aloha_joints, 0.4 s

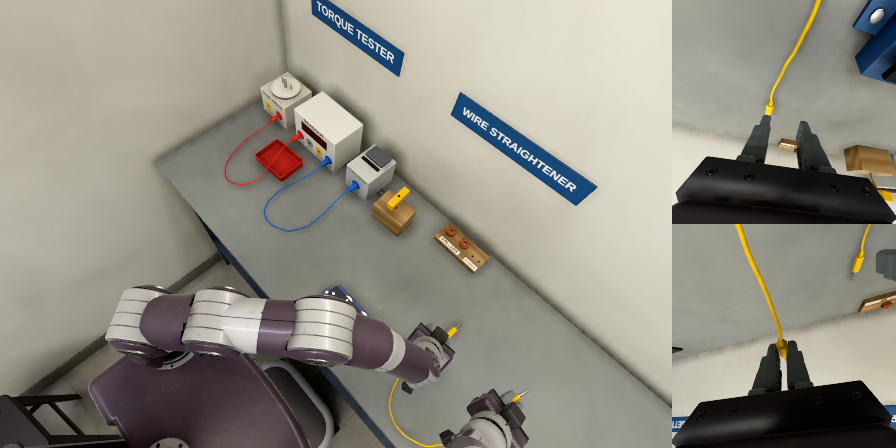R joints 27 7 46 108 -21 -30 9, 482 -355 177, 73 -16 -66, 22 98 0, 14. L joints -49 64 -1 82 110 -30 -64, 507 -173 71, 59 3 -81, -8 100 -1, 38. Torso joints 772. Base. Camera 181 -131 996, 34 33 -88, 74 -67 3
[-0.863, 1.120, -0.011, 1.424, 1.914, -0.522, -1.123, 0.40, 0.463, 0.118, 0.802, 1.888, -0.369, -0.527, 0.158, 0.14, 0.772, 0.000, 0.000, 0.000]

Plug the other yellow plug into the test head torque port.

[-0.860, 1.116, -0.008, 1.429, 1.906, -0.519, -1.117, 0.40, 0.456, 0.114, 0.804, 1.891, -0.359, -0.527, 0.154, 0.00, 0.772, 0.000, 0.000, 0.000]
